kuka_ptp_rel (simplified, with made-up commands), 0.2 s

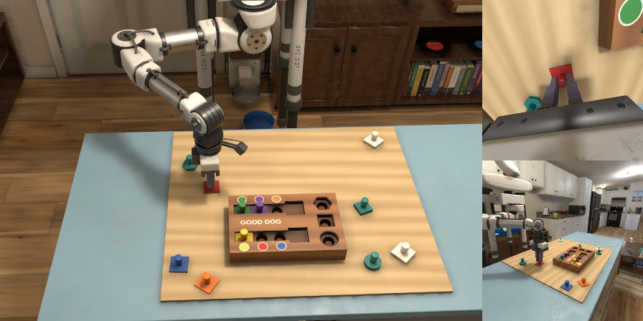R joints 80 91 -91 123 91 -89 -50, 623 -127 40, -1 0 -100, 100 5 -1, 17. Torso joints 605. Base. Camera 1606 -74 1093, -71 2 -71, 3 100 0

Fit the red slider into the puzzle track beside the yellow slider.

PTP_REL {A1 -0.51, A2 2.01, A3 3.20, A4 -0.32, A5 3.44, A6 -1.61, A7 0.28}
GRIP(6.9)
